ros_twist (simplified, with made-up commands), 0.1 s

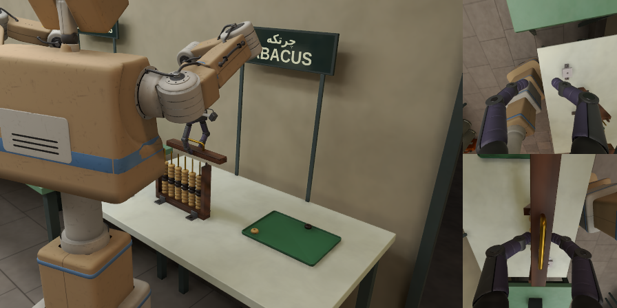R 392 -146 260, 0 -1 -100, -93 36 0, 27, tips 0 -20 145, 0 23 147. L 359 329 284, 0 0 -100, 89 -45 0, 39, tips 0 28 146, 0 -28 147. Base. Camera -742 -667 712, 88 31 -35, 34 -94 4

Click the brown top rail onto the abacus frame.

right_twist: {linear: {x: 0.118, y: 0.183, z: -0.004}, angular: {x: 0.03, y: 0.02, z: 0.10}}
right_gripper: {position: 0.012}
right_thumb: {thumb_x: 0.000, thumb_y: 0.000, thumb_z: 0.000}
right_index: {index_x: 0.000, index_y: 0.000, index_z: 0.000}
left_twist: {linear: {x: 0.000, y: 0.000, z: 0.000}, angular: {x: 0.00, y: 0.00, z: 0.00}}
left_gripper: {position: 0.039}
left_thumb: {thumb_x: 0.000, thumb_y: 0.000, thumb_z: 0.000}
left_index: {index_x: 0.000, index_y: 0.000, index_z: 0.000}
cmd_vel: {linear: {x: 0.000, y: 0.000}, angular: {z: 0.00}}
